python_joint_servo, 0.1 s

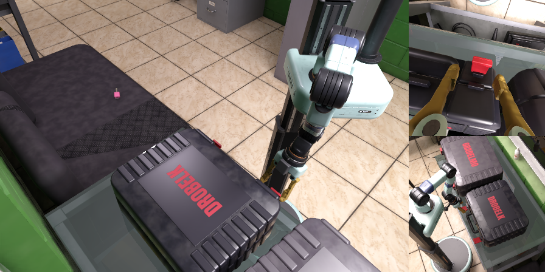R joints 24 78 130 15 -46 14, 242 -125 105, 19 -28 -94, 77 64 -4, 66. Torso joints 942. Camera 774 -345 908, -68 0 -74, -3 100 2
arm.servo_j([0.411, 1.360, 2.266, 0.263, -0.795, 0.245])
arm.gripper.move(0.066)
torso.move(0.942)

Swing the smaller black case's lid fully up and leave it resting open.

arm.servo_j([0.269, 1.380, 2.311, 0.492, -0.899, 0.288])
arm.gripper.move(0.026)
